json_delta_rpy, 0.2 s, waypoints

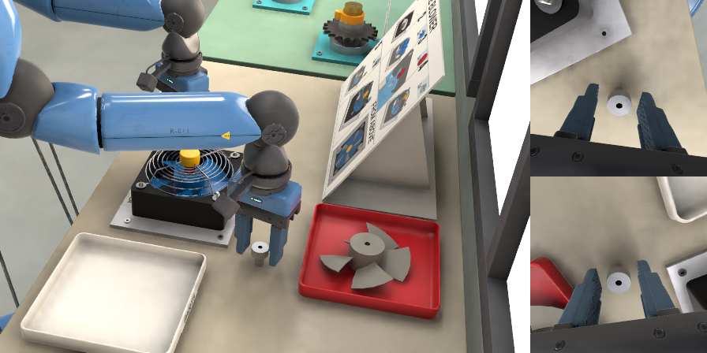R 477 -171 31, 0 0 -100, -90 44 0, 43. L 335 148 31, 0 0 -100, -68 73 0, 46. Base. Camera 435 -988 746, 4 81 -58, 100 -1 6

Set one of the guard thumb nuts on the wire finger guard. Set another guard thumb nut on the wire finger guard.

{"right": {"position": {"x": 0.2, "y": 0.0, "z": 0.0}, "grip": 0.03}, "left": {"position": {"x": 0.1, "y": 0.0, "z": 0.7}, "grip": 0.06}, "base": {"forward": 0.0, "left": 0.1, "turn_left": 0.0}}
